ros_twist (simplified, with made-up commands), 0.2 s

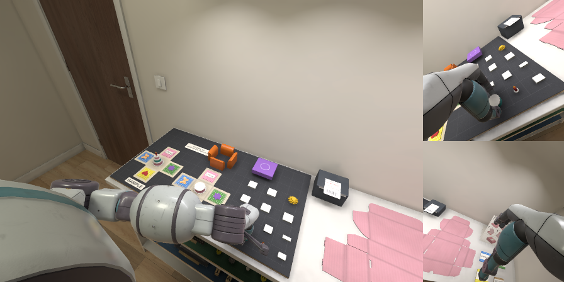R 631 -441 534, 0 0 -100, 100 0 0, 119, tips 21 -14 152, 30 130 154, 6 130 155. L 492 188 42, 0 0 -100, -99 -16 0, 18, tips 21 -30 153, 23 -82 155, 9 -54 92. Base. Head 39 37. Camera 141 55 723, 62 51 -60, 63 -77 0

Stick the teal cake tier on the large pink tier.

right_twist: {linear: {x: 0.000, y: 0.000, z: 0.000}, angular: {x: 0.00, y: 0.00, z: 0.00}}
right_gripper: {position: 0.119}
right_thumb: {thumb_x: 0.000, thumb_y: 0.000, thumb_z: 0.000}
right_index: {index_x: 0.000, index_y: 0.000, index_z: 0.000}
right_middle: {middle_x: 0.000, middle_y: 0.000, middle_z: 0.000}
left_twist: {linear: {x: -0.001, y: 0.000, z: 0.006}, angular: {x: 0.00, y: 0.00, z: 0.00}}
left_gripper: {position: 0.002}
left_thumb: {thumb_x: 0.002, thumb_y: -0.031, thumb_z: -0.008}
left_index: {index_x: 0.004, index_y: 0.025, index_z: -0.007}
left_middle: {middle_x: 0.000, middle_y: 0.000, middle_z: -0.010}
cmd_vel: {linear: {x: 0.000, y: 0.000}, angular: {z: 0.00}}
head: {pan: 0.00, tilt: 0.00}
